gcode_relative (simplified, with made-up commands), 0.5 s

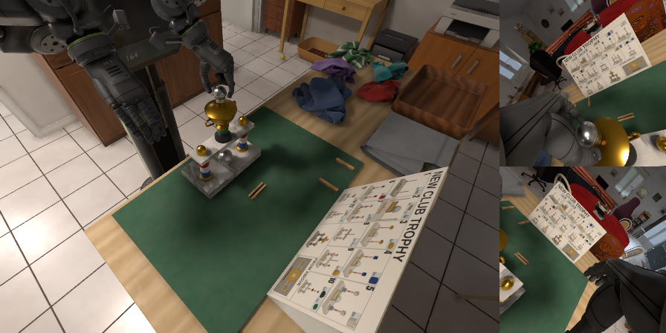R 403 -198 354, -7 -2 -100, 100 4 -7, 81, tips 13 -13 102, 18 92 103, 3 92 104, -11 92 101, -23 89 85. L 403 1 319, 0 0 -100, -92 -39 0, 26, tips 13 -13 104, 12 -66 105, 5 -36 62, -8 -34 55, -18 -33 50. Base. Camera 777 -321 657, -39 47 -79, 74 67 3

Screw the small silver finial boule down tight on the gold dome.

T2 G91 G1 X0.9 Y-0.4 Z-0.1 A0.1 B0.1 C-7.5 S1.2
T2 M100 (thumb) 1.1 -21.5 -5.0
T2 M100 (index) 2.7 20.7 -5.0
T2 M100 (middle) 0.0 0.0 -2.4
T2 M100 (ring) 0.0 0.0 -3.0
T2 M100 (little) 0.5 -0.1 -1.5
